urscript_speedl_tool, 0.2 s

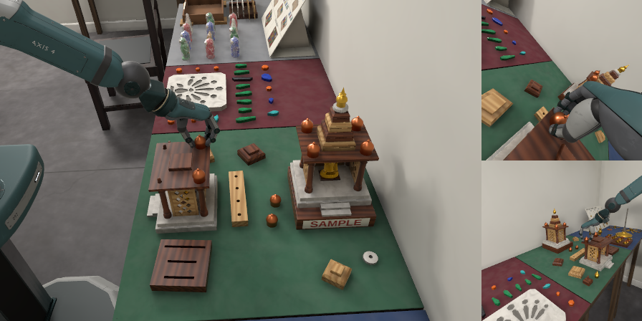R -123 603 761, 6 100 0, 96 -6 26, 20, tips 15 29 124, 24 63 125, 6 64 126. Base. Camera 766, -2 66 75, 100 4 0

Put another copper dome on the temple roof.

speedl(in_tool([0.000, 0.000, 0.000, 0.00, 0.00, 0.00]), a=5)
rq_move(242)
set_thumb([0.000, -0.015, 0.004])
set_index([0.000, 0.000, 0.000])
set_middle([-0.001, 0.011, 0.007])
set_base([0.000, 0.000, 0.00])
